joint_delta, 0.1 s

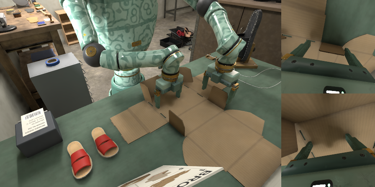R joints 51 10 -63 77 80 -113 92, 470 -47 15, 0 0 -100, 0 100 0, 109. L joints 75 9 -85 46 100 -91 -25, 589 114 52, 0 0 -100, 100 1 0, 110. Torso joints 346. Base. Camera 873 -437 502, -66 41 -63, 55 83 -5

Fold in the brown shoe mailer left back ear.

R495495496483485516486501 L504506502513515479513500 B500500500
